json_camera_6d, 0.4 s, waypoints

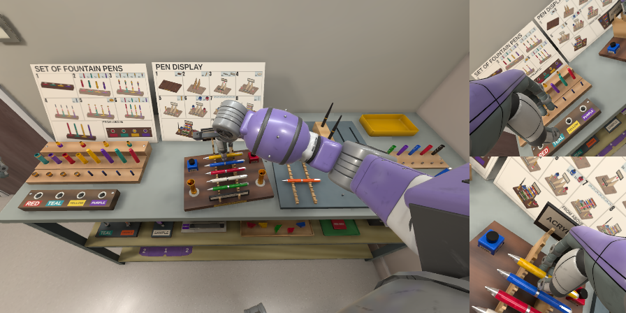R -38 -6 641, 2 75 67, -16 -65 74, 8, tips 15 34 125, 24 56 126, 6 57 126, -10 41 59. L -501 50 380, 0 64 77, -16 76 -63, 28, tips 15 -25 124, 24 -68 125, 6 -68 125, -10 -40 66. Base. Head -21 50. Camera 590, 0 -64 -77
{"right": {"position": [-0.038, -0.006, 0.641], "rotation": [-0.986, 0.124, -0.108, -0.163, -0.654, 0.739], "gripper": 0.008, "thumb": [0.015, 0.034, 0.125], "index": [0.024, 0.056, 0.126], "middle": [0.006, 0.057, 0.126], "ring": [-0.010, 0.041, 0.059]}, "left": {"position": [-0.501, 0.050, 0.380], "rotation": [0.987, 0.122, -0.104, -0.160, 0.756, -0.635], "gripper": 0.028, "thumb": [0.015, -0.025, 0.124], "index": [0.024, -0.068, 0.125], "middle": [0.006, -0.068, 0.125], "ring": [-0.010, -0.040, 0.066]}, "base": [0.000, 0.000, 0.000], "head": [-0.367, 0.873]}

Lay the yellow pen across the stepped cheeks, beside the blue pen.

{"right": {"position": [-0.038, -0.006, 0.641], "rotation": [-0.986, 0.124, -0.108, -0.163, -0.654, 0.738], "gripper": 0.013, "thumb": [0.015, 0.031, 0.125], "index": [0.024, 0.060, 0.126], "middle": [0.006, 0.060, 0.126], "ring": [-0.010, 0.041, 0.059]}, "left": {"position": [-0.501, 0.050, 0.380], "rotation": [0.987, 0.122, -0.104, -0.160, 0.756, -0.635], "gripper": 0.028, "thumb": [0.015, -0.025, 0.124], "index": [0.024, -0.068, 0.125], "middle": [0.006, -0.068, 0.125], "ring": [-0.010, -0.040, 0.067]}, "base": [0.000, 0.000, 0.000], "head": [-0.366, 0.871]}
